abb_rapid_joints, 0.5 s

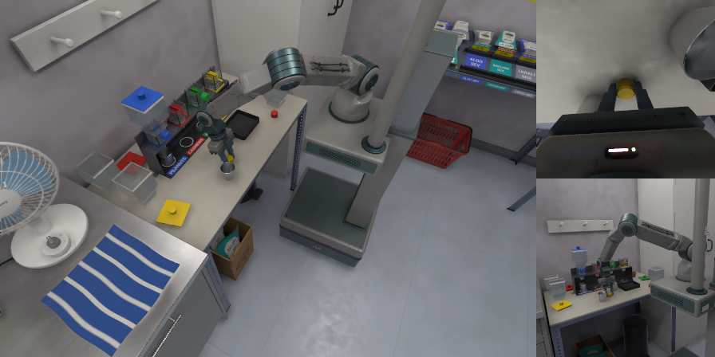R joints -66 61 -40 93 52 60 3, 432 350 14, -26 0 -97, -1 -100 0, 33. Torso joints 550. Base. Camera -49 995 940, 26 -54 -80, -90 -43 0
MoveAbsJ [-65.8,61.2,-39.5,93.0,52.3,60.4,2.7], vmax, fine, tool0;
g_MoveTo 32.7;
Set_torso [550.3];
Set_base [0.0,0.0,0.0];

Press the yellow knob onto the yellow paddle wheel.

MoveAbsJ [-70.4,54.9,-44.7,100.6,50.9,54.3,0.2], vmax, fine, tool0;
g_MoveTo 24.6;
